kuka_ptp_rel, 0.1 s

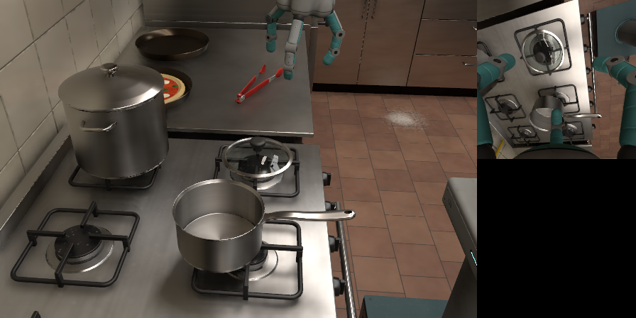R joints 6 5 5 80 -1 85 -142, 541 -126 1193, 8 -3 -100, -72 69 -8, 129, tips 0 -80 179, 62 36 179, -62 36 179. Camera 586 863 1604, 7 -82 -57, -100 -8 0

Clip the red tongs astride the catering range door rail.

PTP_REL {A1 0.78, A2 -0.08, A3 0.29, A4 0.32, A5 -0.07, A6 -1.08, A7 3.29}
GRIP(110.4)
SET_thumb({thumb_x 0.0, thumb_y 2.8, thumb_z 0.0})
SET_index({index_x -2.7, index_y -1.7, index_z 0.0})
SET_middle({middle_x 2.4, middle_y -1.7, middle_z 0.0})
